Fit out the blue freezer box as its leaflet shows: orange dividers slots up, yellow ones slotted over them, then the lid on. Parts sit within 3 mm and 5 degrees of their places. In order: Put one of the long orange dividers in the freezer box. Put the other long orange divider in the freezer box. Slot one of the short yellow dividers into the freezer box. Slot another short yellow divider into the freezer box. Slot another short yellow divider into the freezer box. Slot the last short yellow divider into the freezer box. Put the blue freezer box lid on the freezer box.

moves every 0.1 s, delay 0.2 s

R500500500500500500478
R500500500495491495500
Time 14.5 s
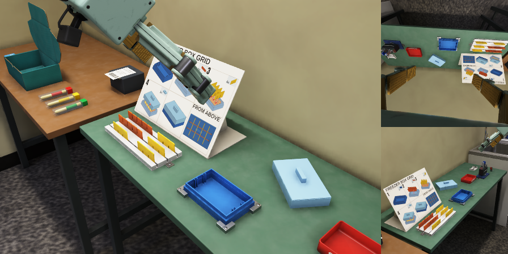C533 R493569393548578540442494581176e385421308

R500500500486477488500
R500500500480468483466
R500500500479465482500
R500500500479466482463
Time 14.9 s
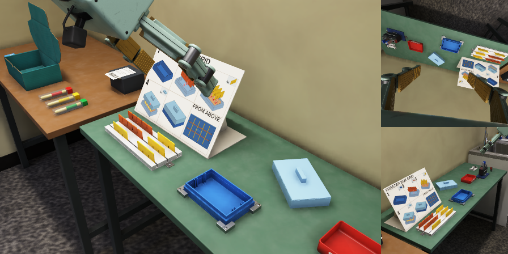C533 R493569393548578540426511567151e385421308

R501500500480467483500
R501500499480467483500
R500500499480467483478
R500500499481467483500
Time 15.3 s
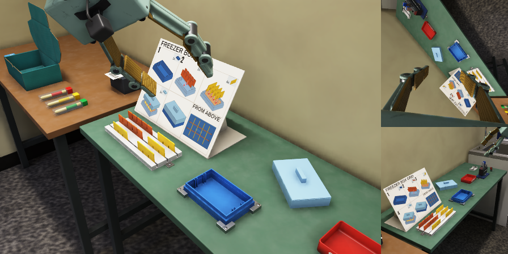C533 R493569394548578539413546516108e385421308

R500500500481468484500
R503503502485475487477
R507506505492487493500
R512513513497496497464
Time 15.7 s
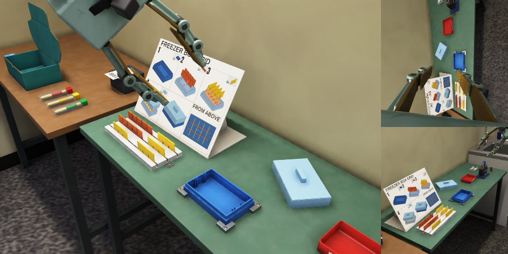C533 R493569394549578539434562458077e385421308

R517519522498499498500
R518524530497496496465
R515525535494492493500
R509522534492488490500
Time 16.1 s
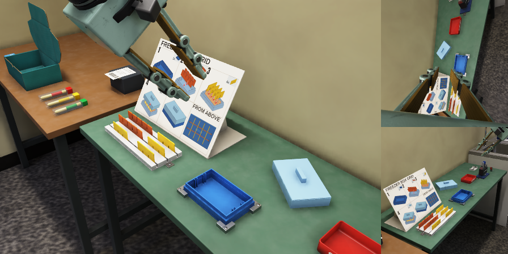C533 R498575400549578539439563452038e393422314

R504519532491485490500
R501516528492484491500
R499512524494484491500
R498511525495483491500
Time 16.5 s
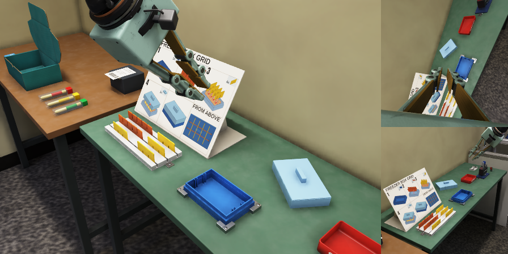C533 R502584413551577539457562435018e405426328

R497513526494483492500
R495513525494483492500
R495513526495483492500
R494514526496482492500
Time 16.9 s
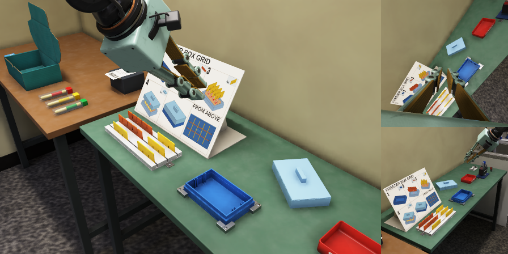C533 R502590423550575543481558421018e411430337

R493514526496482492500
R491514526496482493500
R491514527497482493500
R490515527497481493500
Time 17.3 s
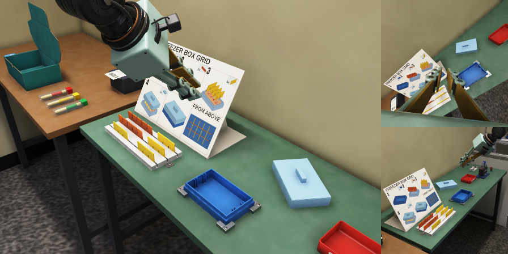C533 R500595434547573550509552415018e416433345

R489516528498481493500
R489515528498481494500
R488515528499481494500
R488515528499481494500
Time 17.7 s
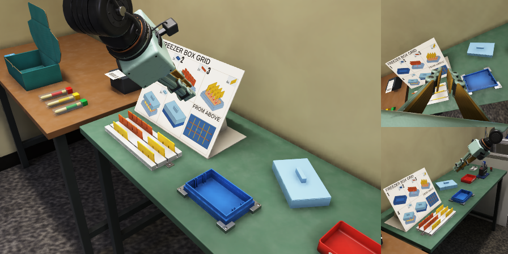C533 R495602446540571557536545418018e422438353

R487516527499481494500
R487516527500481494500
R487516527500481495500
R486517527500480495500
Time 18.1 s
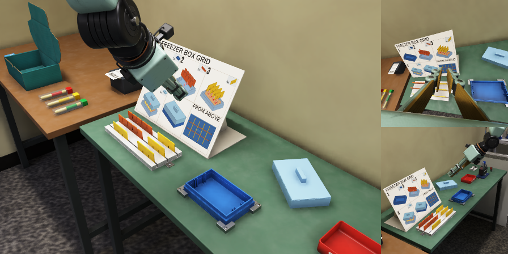C533 R491608457531570564560538430018e428443361

R485515527501480495500
R485516526502480495500
R485516526502480495500
R486516525502481496500
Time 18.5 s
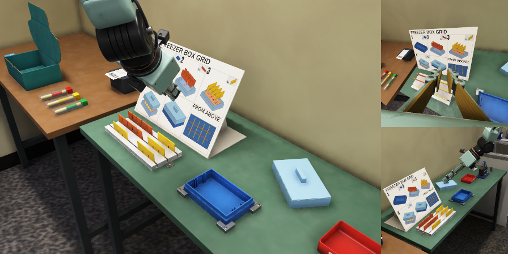C533 R485615469518569570580532449018e434450369

R486517524502481496500
R486516524502480496500
R486516523502480495500
R486517522503480495500
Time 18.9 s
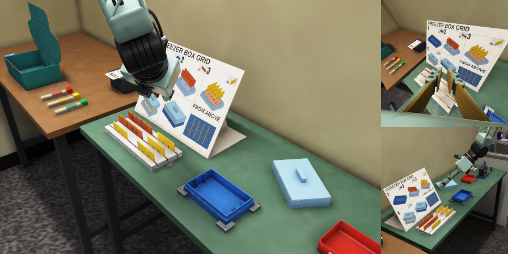C533 R479622480503567574593525473018e441458377

R486517521503481496500
R487517521503481496500
R487516520503481495500
R488516519503481495500
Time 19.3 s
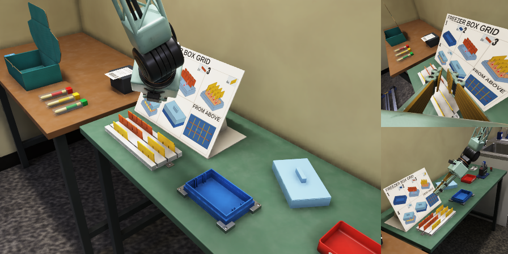C533 R473629489487566574598519501018e447467384

R488516518504481495500
R489517517503481495500
R490517516503481495500
R489517514503481495500
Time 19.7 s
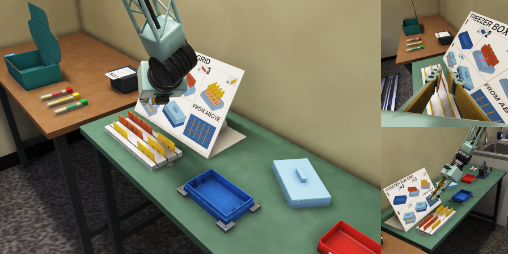C533 R467636497472565571595510528018e452477392

R490517513503482495500
R490519513503484496500
R490523514502487497500
R491524513501491498500
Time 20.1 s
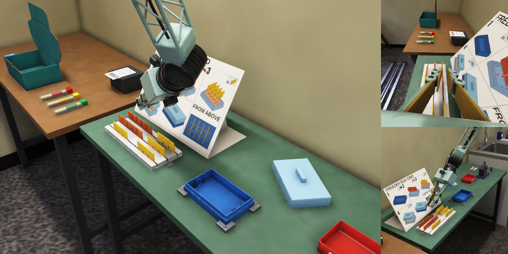C533 R463643503459566563584502554018e456487399

R492519510501495499500
R495512505
R498506502500501500500
hold
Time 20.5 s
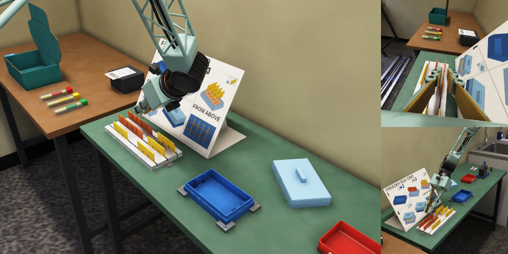C533 R459652508452566558577500564017e458498406

R500501500
hold
hold
hold
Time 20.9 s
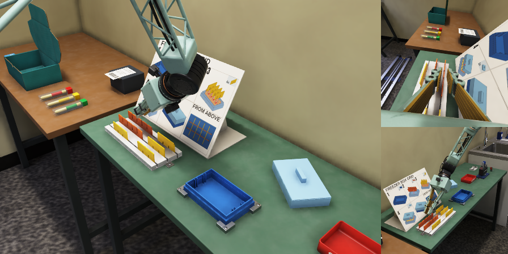C533 R459653508453566558578500563018e458499407

hold
R499503502
R498506504
R496510506
R495513507
R495514507
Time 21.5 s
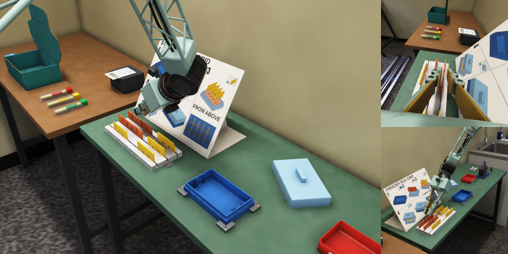C533 R459654509453566558578500563018e458500408

R495514506
R496511504
R497507503
R498503502
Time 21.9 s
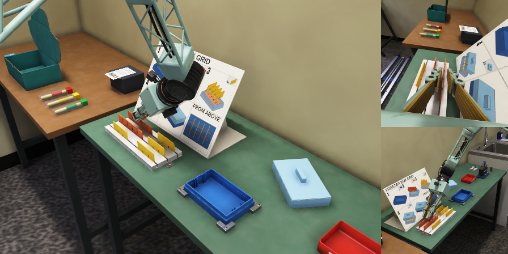C533 R457660512453566558578500563018e458504412

hold
hold
R501500500500500500482
hold
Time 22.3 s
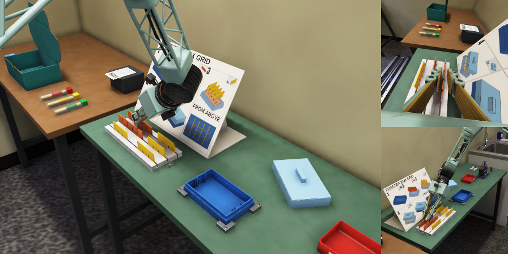C533 R456662513453566558578500563017e458506413

R500500500
hold
hold
hold
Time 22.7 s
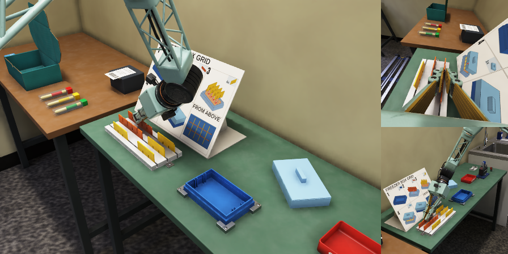C533 R456662512453566558578500563002e458506413

R500499500
R500496500
R500490500
R500480500
R500472500
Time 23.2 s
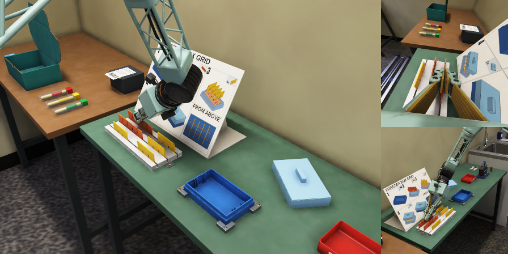C533 R456661513453566558578500563001e458505413

R500468499
R500469500
R500477500
R500485501
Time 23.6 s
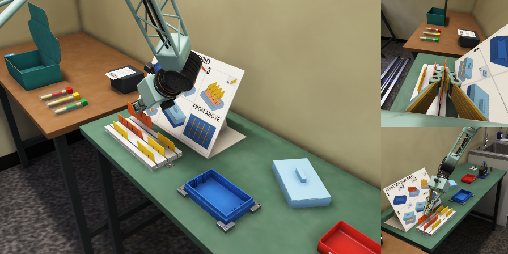C533 R456651512454566559578499562001e455498409

R500494501
hold
R500500500501500501500
hold
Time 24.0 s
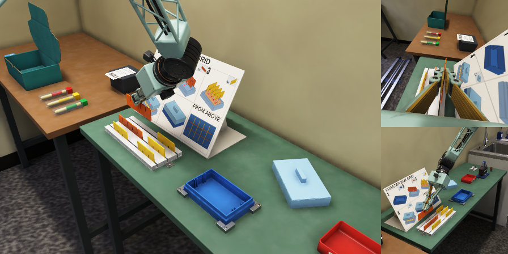C533 R456644512453567558578500563001e453493407

hold
B500499500
B500493500
B500482500
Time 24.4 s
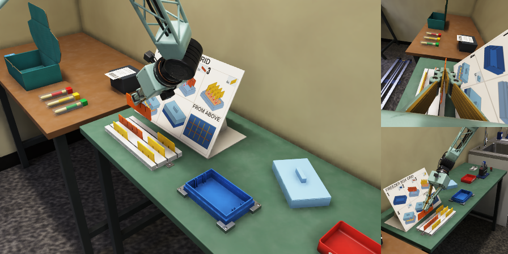C533 R456644512453566559578500563001e454493407

B500468500
B500456499
B500447499
B500441499
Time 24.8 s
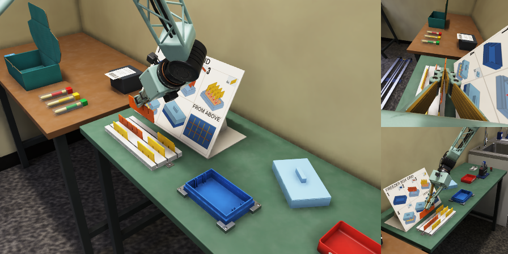C533 R460644507453566558578500563001e458493402

B500439500
B500440500
R500500500 B501445500
B501452499
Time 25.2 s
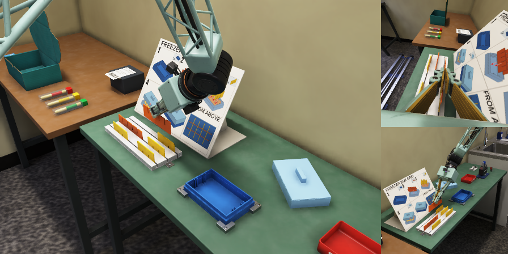C533 R475644489453566559578500563001e473493383

B500463499
B500476500
R499501501499500499500 B500490500
R499501501
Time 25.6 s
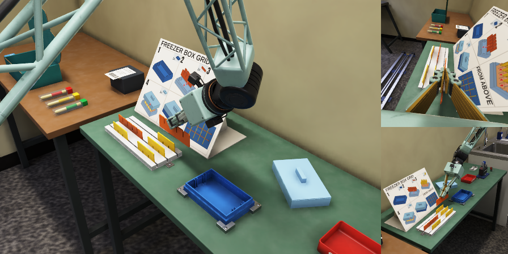C533 R489644472452565559578500563001e487494367

hold
hold
hold
hold
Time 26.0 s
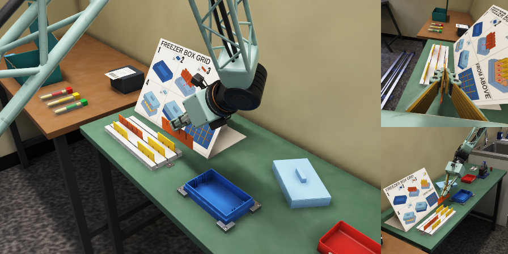C533 R490644471453566558578500563001e487493365

R503500496
R507501490
R514502482
R519502475501500501500
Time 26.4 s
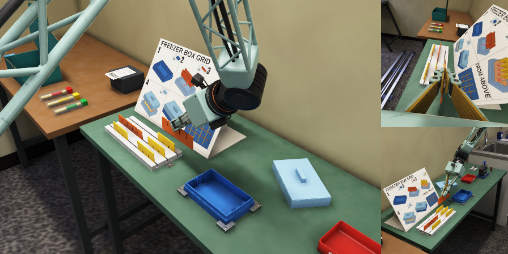C533 R491644470453566558578500563001e488493365

R523503469
R524503466501499501500
R525504466
R525504466500499501500
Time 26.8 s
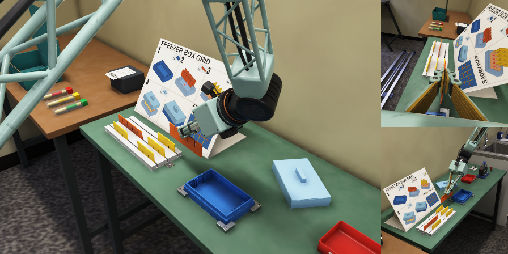C533 R498645460453565560578499562001e494492359

R525503466
R525503466500499501500
R525504466500499501500
R525504467
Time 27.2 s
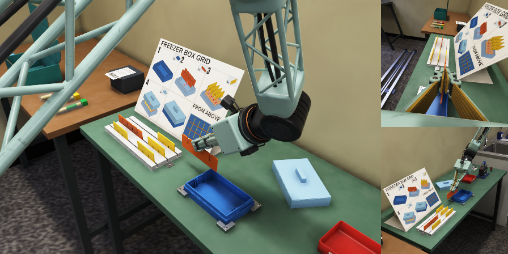C533 R508646446452564561578499562001e503492351

R523504468500499501500
R521503471
R515503479
R509502487
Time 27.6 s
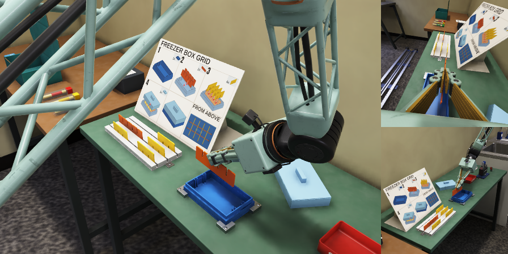C533 R518648432451563561578499563001e512493342

R505501495
R502500498
hold
hold
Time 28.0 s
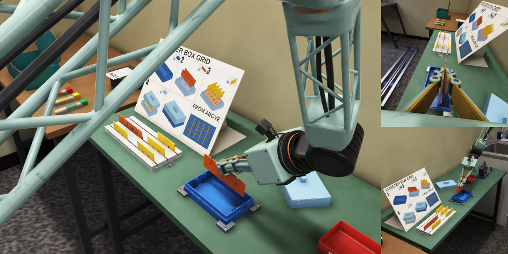C533 R523648425451562561578500563001e515494338

hold
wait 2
R500505499501500501500
R499510499
R499512499
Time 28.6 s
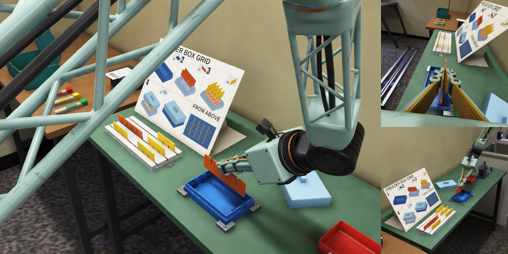C533 R523648425451563560578500563001e515494338

R499510500
R500507500
R501506500
R501504498
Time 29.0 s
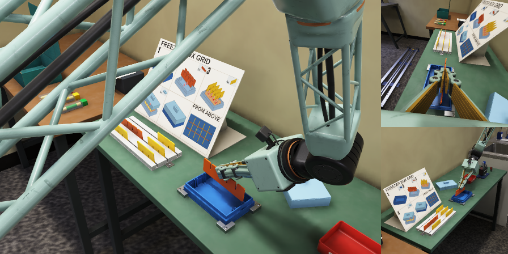C533 R522652425450562561577500563001e517498339

R502504498
R501504499
R500505500499500500500
R499507501498500499500
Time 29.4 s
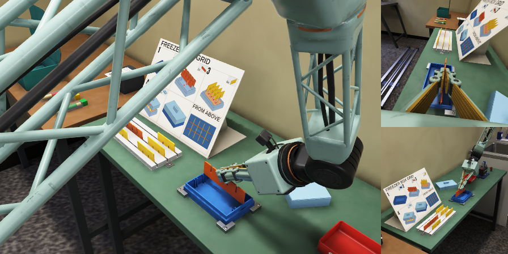C533 R523655424450562561577500563001e518499339

R499509501497500498500
R499511502497500497500
R499511501
R499510501
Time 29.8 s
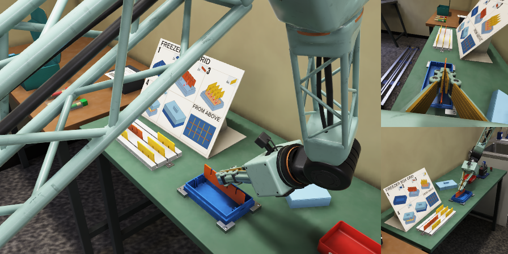C533 R523657425451564560577501563001e518500340

R500508500
R500505500
R500503500
hold
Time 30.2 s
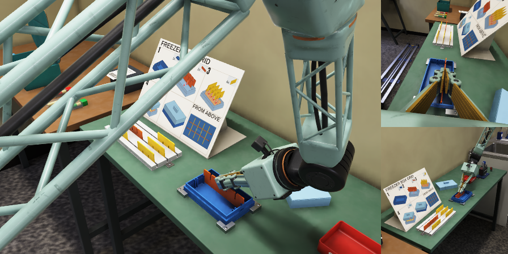C533 R522662425452565559577500563001e518502342

R500501500500500500500
hold
hold
R500502499500500500512
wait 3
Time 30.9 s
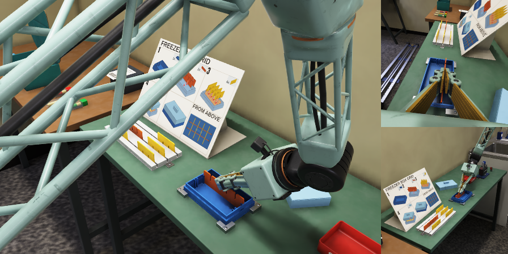C533 R522662425452566558577500563001e518502342

hold
R500499500
R500496500
R500491500
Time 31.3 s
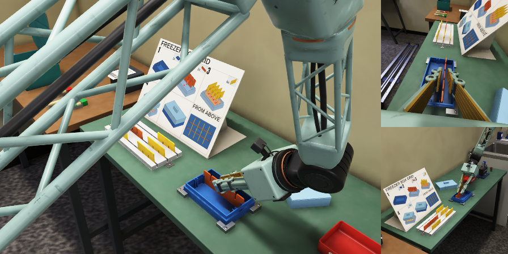C533 R522662425452566558577500563018e519503342

R498483502
R495475506
R487473513
R478480523
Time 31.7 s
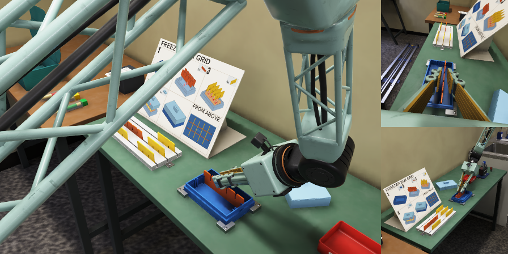C533 R522658425452566559578500563018e517500341

R469488532
R464493538
R463495539
R463495539
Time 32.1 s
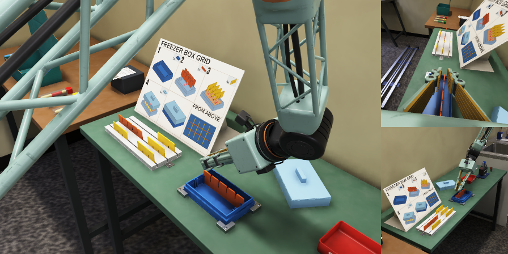C533 R512650436452566558577500563018e508493345

R463495539
R463495540
R462497540
R462498539500501500500
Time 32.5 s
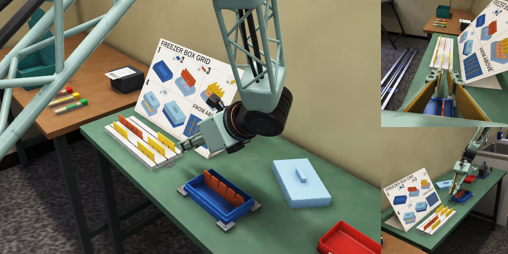C533 R497648453452566558577501564018e497492356

R463501539
R463503540
R463506539
R463506539
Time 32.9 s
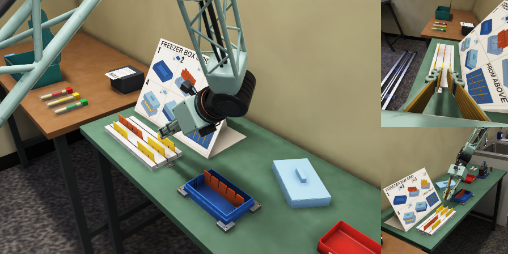C533 R481648470452567557577501563018e485493366

R463506539
R462507539
R464506538
R466506537
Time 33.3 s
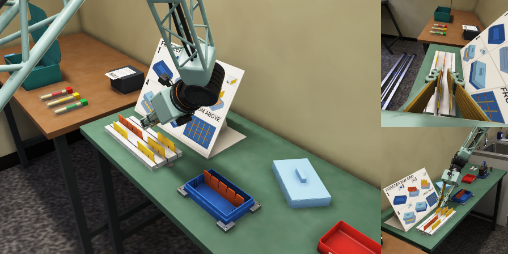C533 R466650486452567557577501564018e474497377

R472505530501501499500
R481503521
R490501511
R496501505
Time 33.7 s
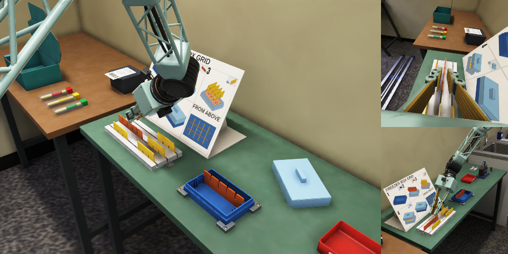C533 R453652500452567556577501564018e464502385

hold
R500501500
hold
hold
